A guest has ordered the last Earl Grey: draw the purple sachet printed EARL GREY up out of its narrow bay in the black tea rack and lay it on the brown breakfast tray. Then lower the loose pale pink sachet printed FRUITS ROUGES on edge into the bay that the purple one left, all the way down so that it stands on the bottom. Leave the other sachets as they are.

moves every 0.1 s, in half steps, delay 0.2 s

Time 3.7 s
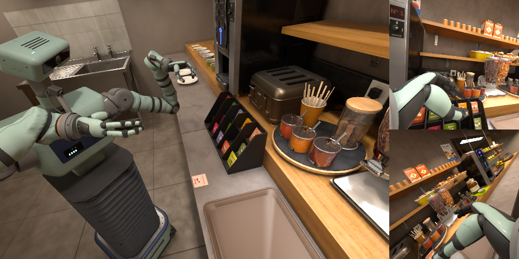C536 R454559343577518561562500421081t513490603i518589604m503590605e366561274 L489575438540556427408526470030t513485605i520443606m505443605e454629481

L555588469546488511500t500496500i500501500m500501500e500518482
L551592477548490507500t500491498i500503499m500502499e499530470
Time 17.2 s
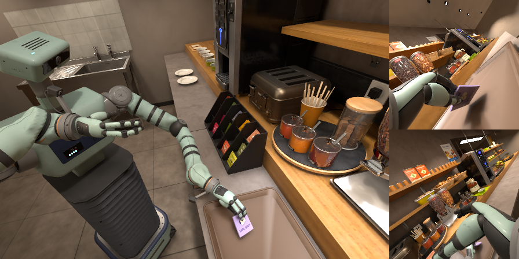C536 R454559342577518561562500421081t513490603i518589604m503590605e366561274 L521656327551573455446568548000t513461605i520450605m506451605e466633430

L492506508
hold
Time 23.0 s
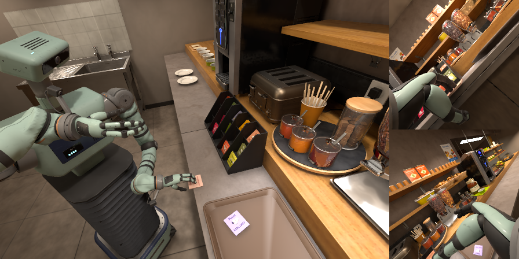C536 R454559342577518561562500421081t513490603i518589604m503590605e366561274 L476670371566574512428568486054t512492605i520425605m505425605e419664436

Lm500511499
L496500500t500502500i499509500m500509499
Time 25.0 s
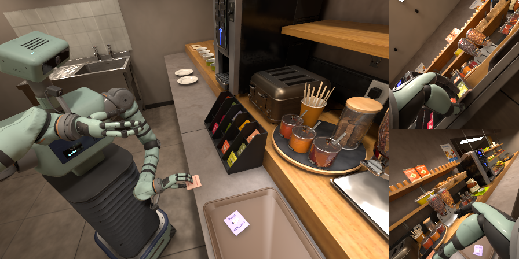C536 R454559342577518561562500421081t513490603i518589604m503590605e366561274 L477665371587547516454588492018t513475605i520444605m505445605e424663437

Li500506500m500505500
Lt500498500i500502500m500501500
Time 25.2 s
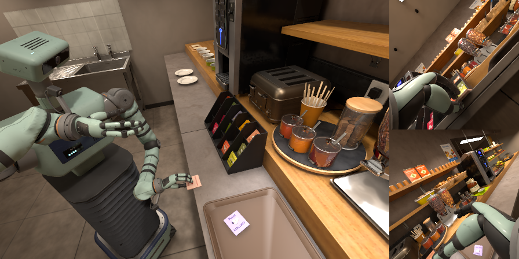C536 R454559342577518561562500421081t513490603i518589604m503590605e366561274 L477665371587547516454588492012t513472605i520447605m505448605e424663437

Lt500496499i500502499m500502499
Li500502499m500502499
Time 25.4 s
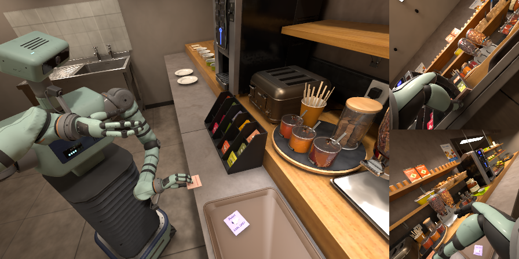C536 R454559342577518561562500421081t513490603i518589604m503590605e366561274 L477665371587547516453588492006t513469605i520450606m505451606e424663437

hold
Lt500498499
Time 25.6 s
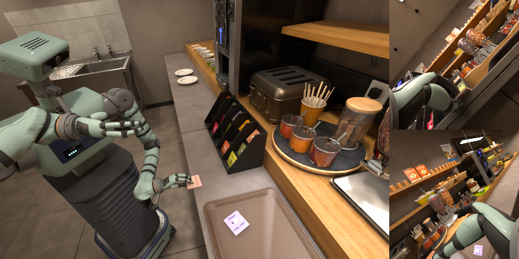C536 R454559342577518561562500421081t513490603i518589604m503590605e366561274 L477665371587547516453588492004t513468605i520451605m505452605e424663437

hold
hold
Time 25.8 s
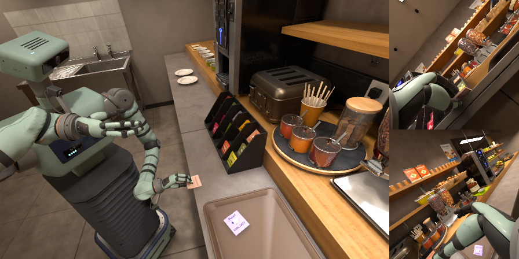C536 R454559342577518561562500421081t513490603i518589604m503590605e366561274 L477665371587547516453588492001t513466604i520453605m505453605e424663437

hold
hold
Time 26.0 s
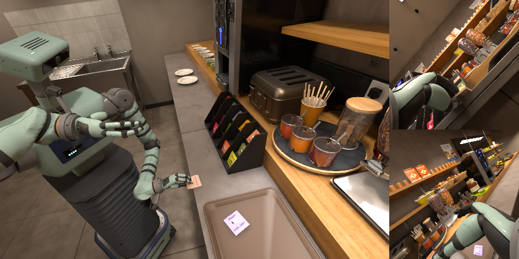C536 R454559342577518561562500421081t513490603i518589604m503590605e366561274 L477665371587547516453588492000t513466604i520453605m505453605e424663437

L500498502
hold
L500498502
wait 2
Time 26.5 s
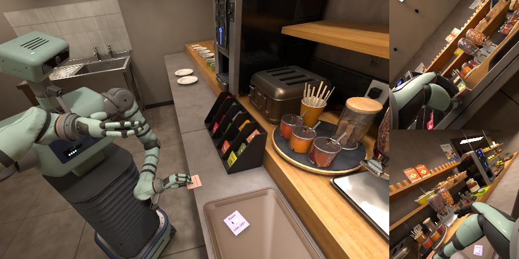C536 R454559342577518561562500421081t513490603i518589604m503590605e366561274 L477665371587547516454588492000t513466604i520453605m505453605e424663437

L498484502500500504500
L498470502498500506500
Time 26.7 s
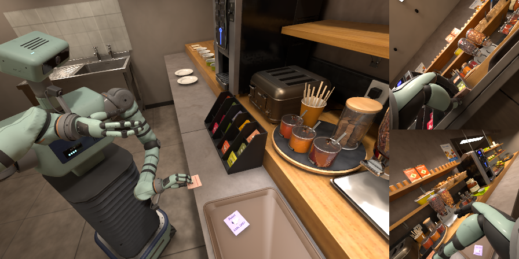C536 R454559342577518561562500421081t513490603i518589604m503590605e366561274 L477666371587547516454588492000t513466604i520453605m505453605e424663437

L498456504498500510500
L502448508498500514500
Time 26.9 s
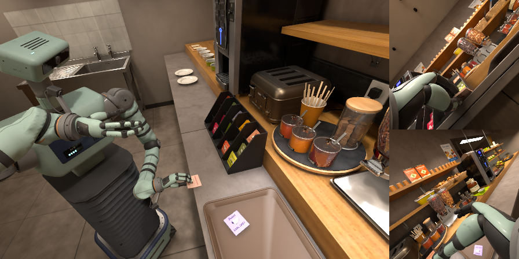C536 R454559342577518561562500421081t513490603i518589604m503590605e366561274 L477664371586549516452587491000t513466604i520453605m505453605e424663437

L515448522496500518500e516496508
L529452541495498524500e522494519
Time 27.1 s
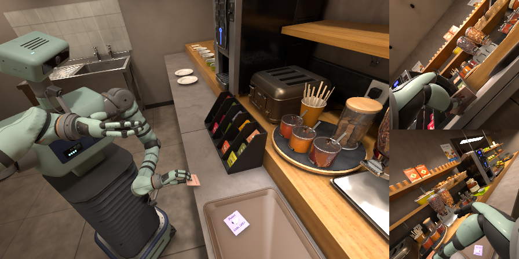C536 R454559342577518561562500421081t513490603i518589604m503590605e366561274 L477659371583553515448585491000t513465604i520453605m505453605e424663437

L546456559495498528500
L558458574493498530500
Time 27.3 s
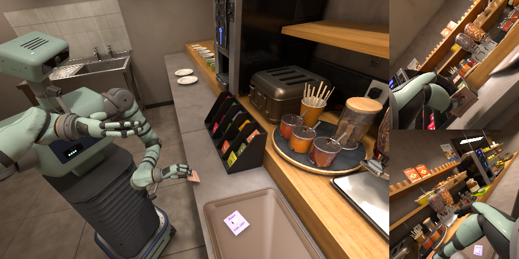C536 R454559342577518561562500422081t513490603i518589604m503590605e366561274 L479654374579560514441580489000t513465604i520453605m505453605e426663438

L562458578493498532500e519490531
L562458578493498532500e523490523
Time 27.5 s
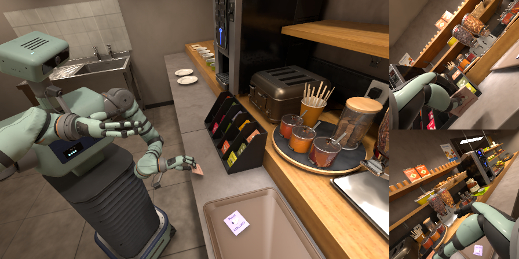C536 R454559342577518561562500422081t513490603i518589604m503590605e366561274 L485650381571569513432572487000t513465604i520453605m505453605e428662442

L564460580495498532500e524490511
L564460580495498532500e524490497
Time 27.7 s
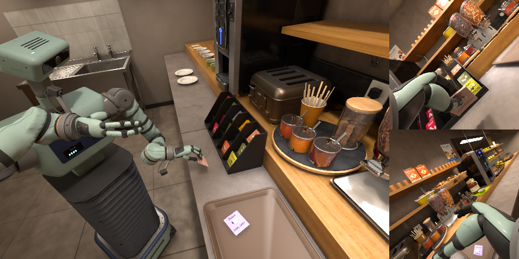C536 R454559342577518561562500422081t513490603i518589604m503590605e366561274 L492645390561578511423563485000t513465604i520453605m505453605e430661445

L560462582493498532500e526490487
L554468583493498532500e531488481
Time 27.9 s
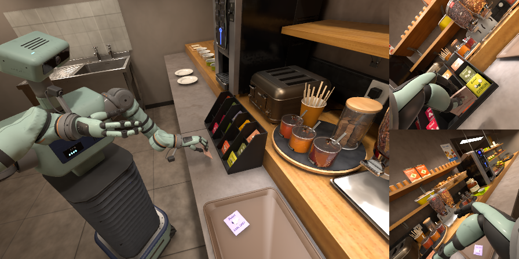C536 R454559342577518561562500422081t513490603i518589604m503590605e366561274 L499642399551585510416552484000t513465604i520453605m505453605e432660447

L542476583495498530500e527488481
L530484581495498526500e522488487
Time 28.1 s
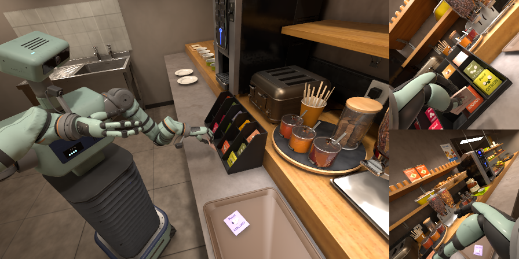C536 R454559342577518561562500421081t513490603i518589604m503590605e366561274 L505638408540591508410541482000t513465604i520453605m505453605e435659446

L520494575495498522500
L510498566498498518500
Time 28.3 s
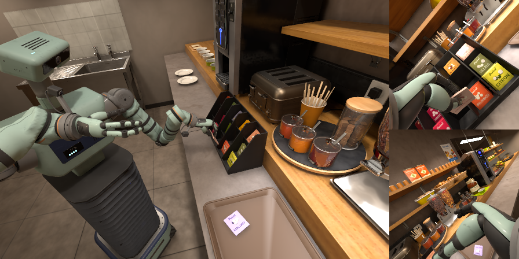C536 R454559342577518561562500421081t513490603i518589604m503590605e366561274 L509636417529595505406530481000t513465604i520453605m505453605e438658444

L505498548500500512500
L501500530500500508500
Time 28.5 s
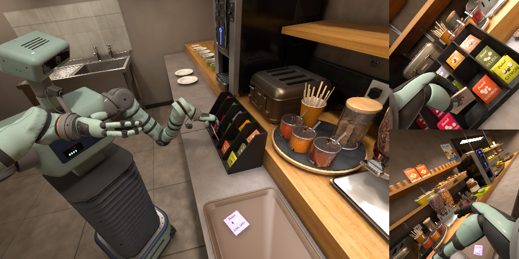C536 R454559342577518561562500421081t513490603i518589604m503590605e366561274 L511636425522598504404522481000t513465604i520453605m505453605e440657443

L500498514
hold
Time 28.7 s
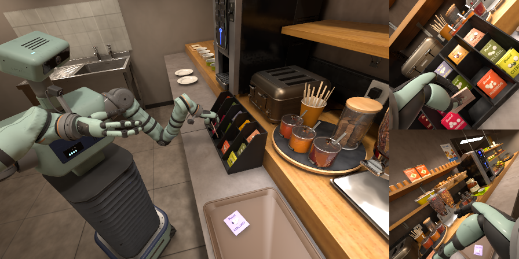C536 R454559343577518561562500421081t513490603i518589604m503590605e366561274 L511636429517598503403518481000t513465604i520453605m505453605e441656442

hold
hold
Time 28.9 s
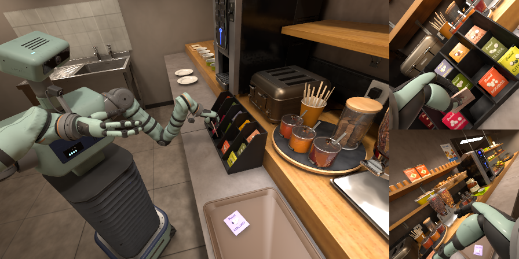C536 R454559342577518561562500421081t513490603i518589604m503590605e366561274 L511637430516599503403517481000t513465604i520453605m505453605e441656442

hold
hold
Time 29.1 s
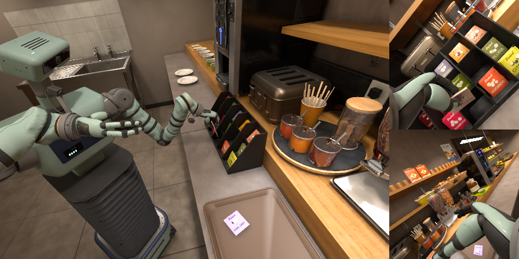C536 R454559342577518561562500421081t513490603i518589604m503590605e366561274 L511637430516599503403517480000t513465604i520453605m505453605e441656442

hold
hold
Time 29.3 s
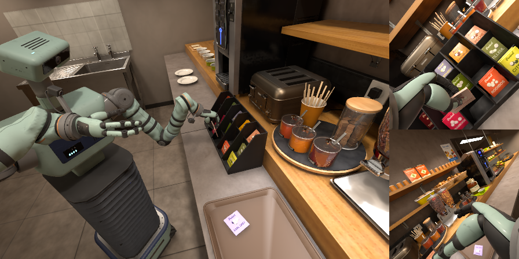C536 R454559342577518561562500421081t513490603i518589604m503590605e366561274 L511637430517599503403517480000t513465604i520453605m505453605e441656442

L500500500488500506500
L504506502476500511500
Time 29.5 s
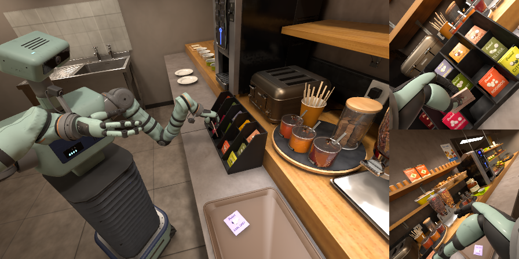C536 R454559342577518561562500421081t513490603i518589604m503590605e366561274 L511637430517599503403517480000t513465604i520453605m505453605e441656442

L508516506474500511500
L510524506478502509500
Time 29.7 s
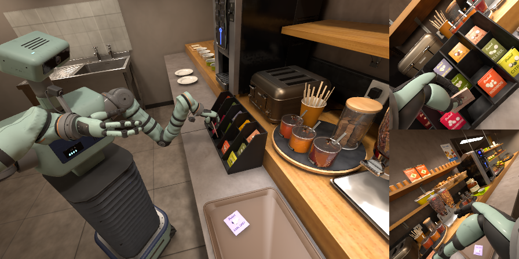C536 R454559342577518561562500421081t513490603i518589604m503590605e366561274 L511637430514599497403513479000t513465604i520453605m505453605e441656440

L508534504e487508528
L506538502496500500500e479512541
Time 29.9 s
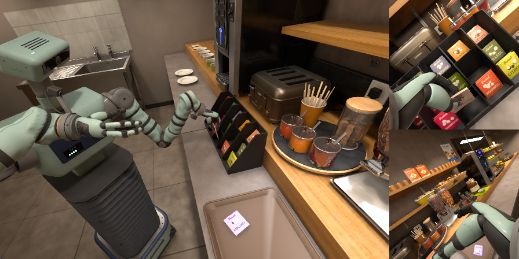C536 R454559342577518561562500421081t513490603i518589604m503590605e366561274 L513640430509599487402506479000t513465604i520453605m505453605e441656438

L506536504
L504528502500500500500
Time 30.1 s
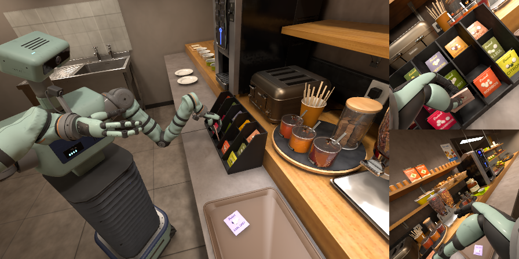C536 R454559342577518561562500421081t513490603i518589604m503590605e366561274 L514644430508598484402504479000t513465604i520453605m505453605e440657440

L502520502
L500512502
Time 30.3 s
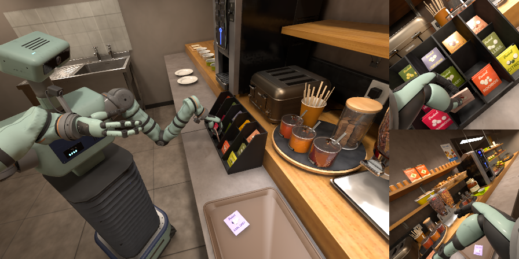C536 R454559343577518561562500421081t513490603i518589604m503590605e366561274 L514648431508598484402504479000t513465604i520453605m505453605e438658444

L498504502
hold
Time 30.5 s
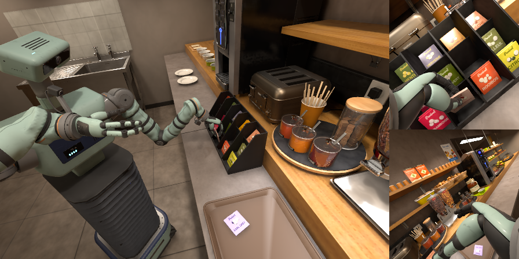C536 R454559342577518561562500421081t513490603i518589604m503590605e366561274 L515651431507598484402504479000t513465604i520453605m505453605e436658446

hold
hold
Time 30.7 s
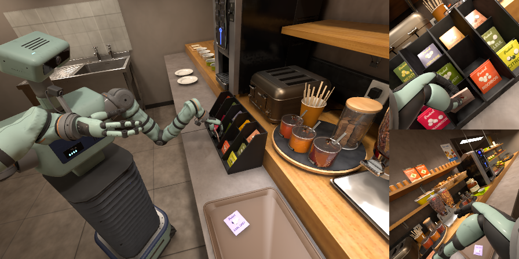C536 R454559342577518561562500421081t513490603i518589604m503590605e366561274 L515651431508598484402504479000t513465604i520453605m505453605e436659446

L498496500502500486500t500500501
L496494500505500474500t500503500i500498500m500498500
L496492502509498470500t500508501i500494501m500494501
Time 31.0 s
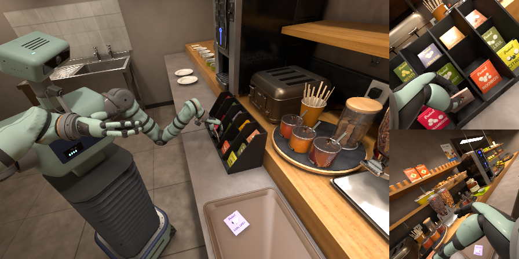C536 R454559343577518561562500421081t513490603i518589604m503590605e366561274 L515651431508598484402504479000t513465604i520453605m505453605e436659446

L500492500511498468500t500505501i500498501m500497501
L506492500513498470500t500508500i500495500m500494500
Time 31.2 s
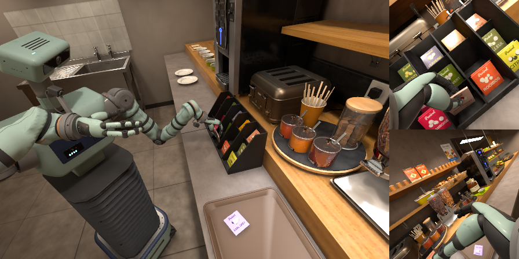C536 R454559342577518561562500422081t513490603i518589604m503590605e366561274 L515651431517598486403514479001t513466604i520453605m505453605e432660450

L510492500515498472500m500496500
L512492500513498476500
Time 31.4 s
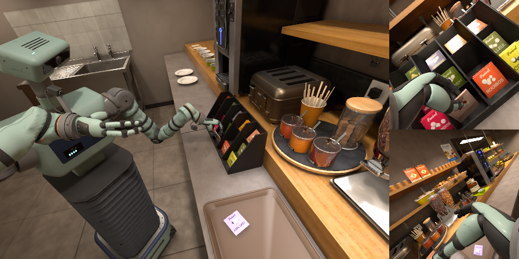C536 R454559343577518561562500421081t513490603i518589604m503590605e366561274 L516650431529595490406526479009t513471605i520449605m505449605e428661454

L514492500510498482500t500502500
L510486500510498482500t500502500i500498500m500499500
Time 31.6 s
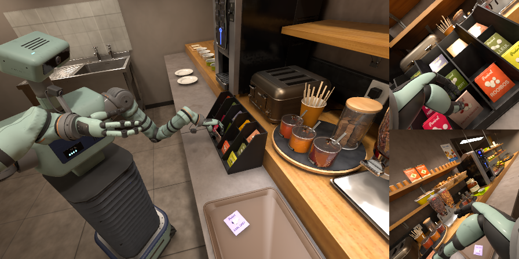C536 R454559342577518561562500421081t513490603i518589604m503590605e366561274 L517649431539592496409537480015t513474604i520447605m505447605e426661458

L502478500510498482500t500503500i500497500m500497500
L490466498510496484500t500506500i500494500m500494500
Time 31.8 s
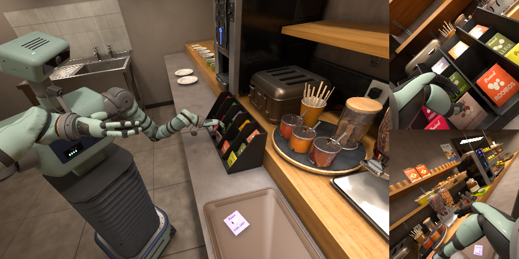C536 R454559342577518561562500421081t513490603i518589604m503590605e366561274 L519649432545589500412544481017t513476604i520446605m505446605e425660459

L478456495508496488500
L470452493506496494500e504500488
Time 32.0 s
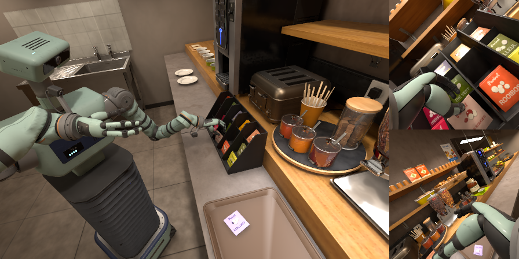C536 R454559343577518561562500421081t513490603i518589604m503590605e366561274 L520647432551586504416551483020t513477604i520444605m506445605e425660460

L466450493504498498500e509500480
L472460495504498500500e509502478
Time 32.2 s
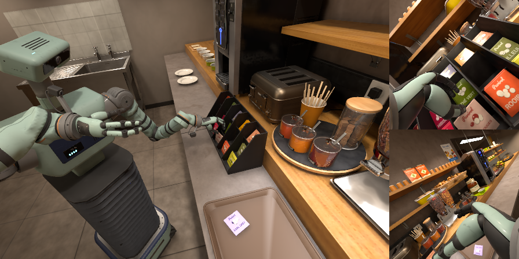C536 R454559343577518561562500421081t513490603i518589604m503590605e366561274 L518642431555583508418555483027t512481604i520441605m506441605e425661459

L482476498
L492488498
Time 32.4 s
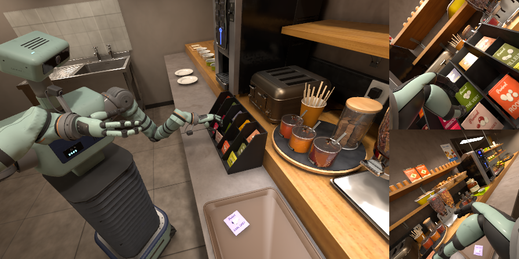C536 R454559342577518561562500421081t513490603i518589604m503590605e366561274 L515637431555583510419556483029t512482604i520440605m506440605e425661457

hold
hold
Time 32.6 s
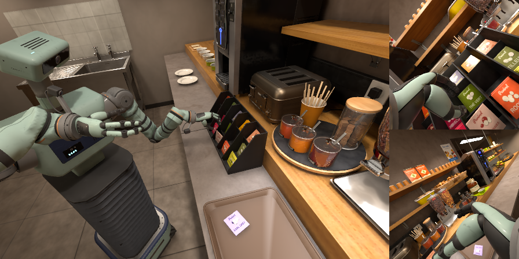C536 R454559342577518561562500421081t513490603i518589604m503590605e366561274 L513634430555583511419556483030t512482604i520439605m506439605e426661456

hold
hold
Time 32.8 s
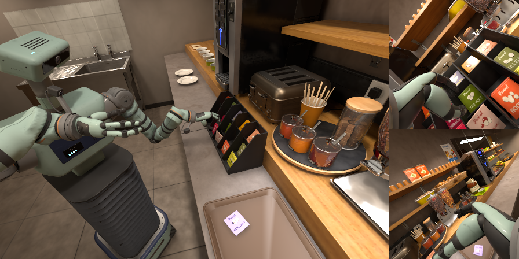C536 R454559342577518561562500421081t513490603i518589604m503590605e366561274 L513634430555583511419556483030t512482604i520439605m506439605e426661455

hold
hold
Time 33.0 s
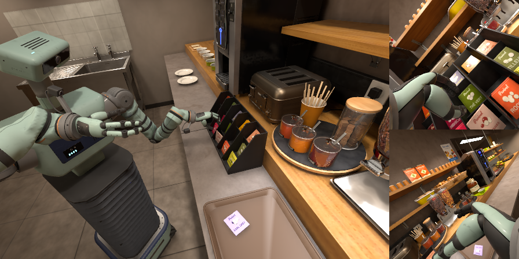C536 R454559342577518561562500421081t513490603i518589604m503590605e366561274 L513634430555583511419556483030t512482604i520439605m506439605e426661455

hold
hold
